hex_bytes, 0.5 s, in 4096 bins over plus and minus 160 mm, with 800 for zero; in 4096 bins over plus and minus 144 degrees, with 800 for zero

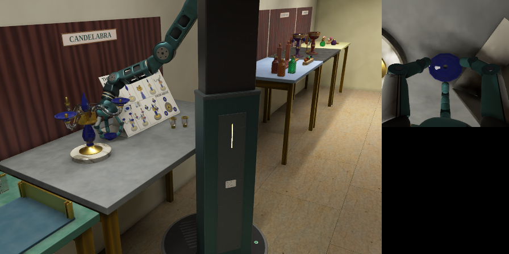R -388 553 1433, 0 100 0, 60 0 80, 68, tips 0 -42 152, 36 21 152, -37 21 152. Base. Camera 587, -1 35 94, 100 2 0

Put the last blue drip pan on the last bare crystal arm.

8008008008008008009A880083C7FE7C97EB8018387E77FB800800800
